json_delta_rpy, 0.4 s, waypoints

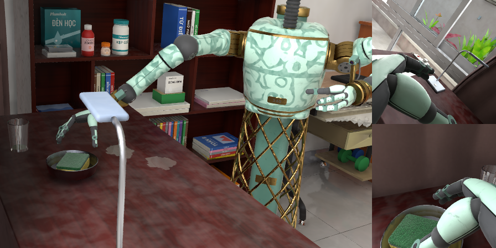R 520 -490 88, 74 10 -67, 17 -99 4, 81, tips 13 -9 104, 18 86 105, 3 89 105. L 435 96 280, 26 -96 -15, -97 -26 2, 81, tips 13 10 103, 18 -89 104, 3 -89 105. Camera 1553 39 567, -92 -21 -34, -25 96 9

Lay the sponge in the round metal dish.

{"right": {"position": {"x": -31.0, "y": -3.8, "z": 57.3}, "rotation": {"roll": 0.1, "pitch": 0.0, "yaw": 0.0}, "thumb": {"thumb_x": 0.1, "thumb_y": -0.9, "thumb_z": -0.2}, "index": {"index_x": -0.1, "index_y": 2.5, "index_z": -0.8}, "middle": {"middle_x": 0.1, "middle_y": 1.2, "middle_z": -0.1}}, "left": {"position": {"x": -0.7, "y": 0.7, "z": 0.2}, "rotation": {"roll": -0.1, "pitch": 0.0, "yaw": 0.0}}}
